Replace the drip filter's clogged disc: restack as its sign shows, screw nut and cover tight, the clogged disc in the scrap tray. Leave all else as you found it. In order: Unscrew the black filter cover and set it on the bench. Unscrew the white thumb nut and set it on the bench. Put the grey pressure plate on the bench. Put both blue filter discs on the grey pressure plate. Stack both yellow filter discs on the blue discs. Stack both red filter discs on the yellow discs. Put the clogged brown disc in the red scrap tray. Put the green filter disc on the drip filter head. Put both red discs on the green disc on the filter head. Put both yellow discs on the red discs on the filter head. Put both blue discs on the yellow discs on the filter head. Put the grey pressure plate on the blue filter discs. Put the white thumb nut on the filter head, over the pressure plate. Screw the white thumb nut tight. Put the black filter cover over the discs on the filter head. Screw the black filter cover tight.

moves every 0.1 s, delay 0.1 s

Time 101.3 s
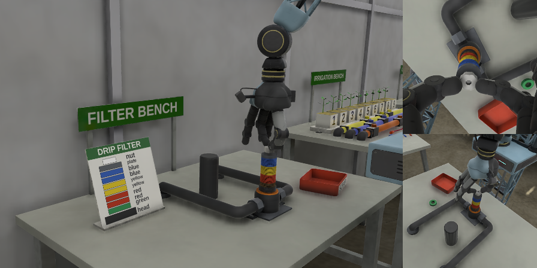C513 R548573515500600500452500588018t500477658i530598675m500518660r470595676e616412494

R500500500500455499500t500512494i500499500
R500500500500455500500
R500501500500454500500i500499500
R500501500500454500500i500498501
R500500500500455500500
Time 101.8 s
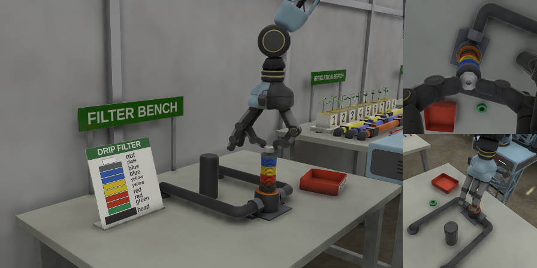C513 R548573515500600500402500522018t500477658i530596676m500518660r470595677e617412498

R500500500500455500500
R500501500500455500500
R500501500500455500500
R501501500500454500500
R501501500500454500500
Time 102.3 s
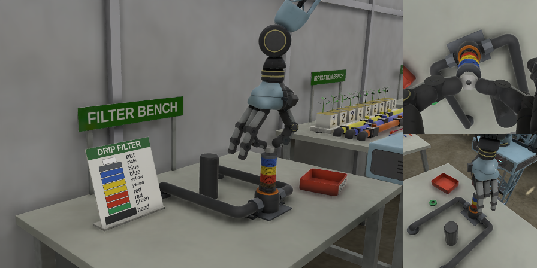C513 R548573514500600500419500441018t500477658i530595677m500518660r470595677e618413503

R501501500500455500500
R501501500500455500500
R501501501500455500500
R501501501500455499500
R501501501500454499500
